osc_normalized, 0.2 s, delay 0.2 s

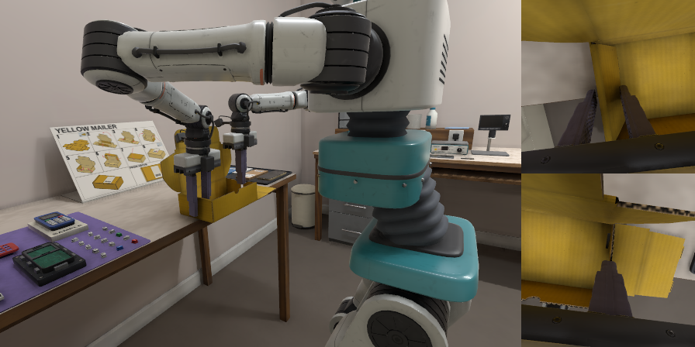R 489 -67 62, 5 0 -100, 4 -100 0, 0. L 474 140 29, 9 0 -100, 4 -100 0, 36. Base. Camera -99 616 300, 58 -78 -23, -81 -59 -4

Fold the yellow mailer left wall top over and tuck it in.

[0.000, 0.000, 0.000, 0.000, 0.000, 0.000, 1.00, -0.001, -0.004, -0.007, 0.000, 0.000, 0.000, 0.99, 0.000, 0.000, 0.000]
